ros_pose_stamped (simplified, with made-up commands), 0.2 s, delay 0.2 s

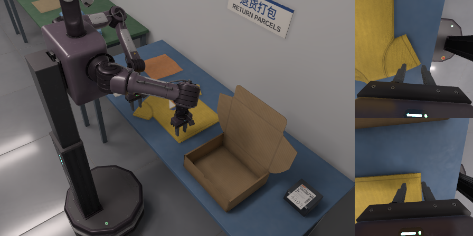R 417 -261 862, 0 0 -100, -100 -1 0, 40. L 324 48 863, 0 0 -100, -100 -1 0, 40. Base. Camera -291 -1102 2042, 45 56 -70, 80 -60 4
right_pose: {position: {x: 0.4174, y: -0.2608, z: 0.8617}, orientation: {x: 0.710, y: -0.704, z: 0.000, w: 0.000}}
right_gripper: {position: 0.0399}
left_pose: {position: {x: 0.3245, y: 0.0478, z: 0.8632}, orientation: {x: -0.710, y: 0.704, z: 0.001, w: 0.000}}
left_gripper: {position: 0.0399}
base: {forward: 0.0000, left: 0.0000, turn_left: 0.000}

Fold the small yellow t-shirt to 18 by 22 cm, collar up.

right_pose: {position: {x: 0.4189, y: -0.2613, z: 0.8544}, orientation: {x: 0.710, y: -0.704, z: 0.000, w: 0.000}}
left_pose: {position: {x: 0.3262, y: 0.0485, z: 0.8560}, orientation: {x: -0.710, y: 0.704, z: 0.001, w: 0.000}}
